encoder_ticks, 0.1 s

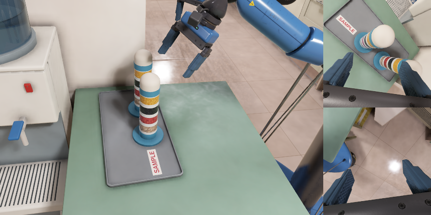R joints -13 16 93 2 -105 117, 534 -105 208, 7 5 -100, 97 -24 6, 94. L joints 7 -7 126 -12 -92 -120, 459 306 259, 42 26 -87, 87 -39 31, 89. Torso joints 830. Base. Camera 285 931 625, 24 -74 -63, -93 -35 6
1901,2235,3111,2067,851,3384,94,2125,1967,3487,1914,1003,678,89,830,0,0,2048

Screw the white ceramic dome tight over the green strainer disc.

1900,2236,3110,2067,852,3385,94,2049,1864,3532,1829,1138,763,94,830,0,0,2048
